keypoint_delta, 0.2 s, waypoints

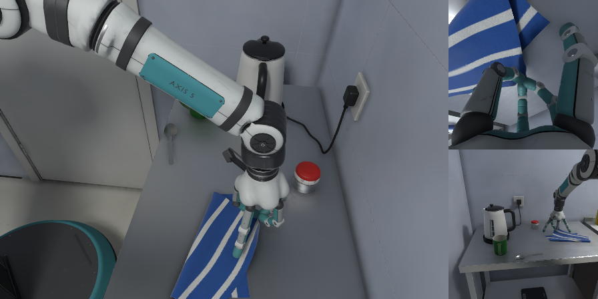R 98 571 371, 9 100 -2, 97 -9 -24, 0, tips 0 -8 135, 89 -29 145, 5 5 134, -6 5 134, -95 -31 143. Camera 608, 2 70 71, 100 -3 0

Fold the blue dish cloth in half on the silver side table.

R502500529491500498501500506t500518483i500500500m489487486r512487486l495498496
